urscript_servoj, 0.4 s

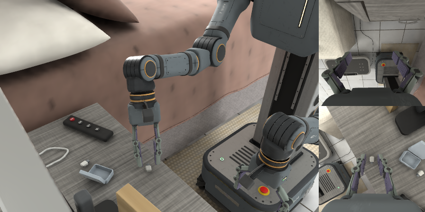R joints 47 -16 60 10 -90 -48, 666 13 725, 23 41 -88, 87 -50 0, 32. L joints 18 7 101 7 -113 1, 508 250 652, 8 0 -100, 0 -100 0, 106. Torso joints 504. Camera 980 445 1301, -50 -62 -61, -77 63 -1
servoj([0.8254, -0.2875, 1.0549, 0.1718, -1.5746, -0.8346]) # right
rq_move(178) # right
servoj([0.3092, 0.1225, 1.7583, 0.1303, -1.9780, 0.0241]) # left
rq_move(0) # left
set_torso([0.504])

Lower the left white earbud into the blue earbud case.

servoj([0.7908, -0.2823, 1.0338, 0.1742, -1.5138, -0.8478]) # right
servoj([0.3087, 0.1224, 1.7578, 0.1304, -1.9769, 0.0241]) # left
